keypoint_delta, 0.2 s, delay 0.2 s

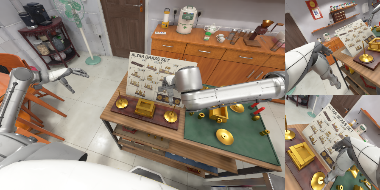R 129 457 380, 2 100 1, -7 -1 100, 104, tips 9 -10 133, 25 112 135, 7 112 136, -11 113 131. L -373 475 473, 44 89 12, -55 38 -74, 104, tips 9 10 133, 25 -112 135, 6 -113 135, -11 -113 131. Base. Camera 652, 0 78 63, 100 0 0

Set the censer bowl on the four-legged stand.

R590500495536498504463503487t500501501m500499500r500500500 L499500500 B500500500
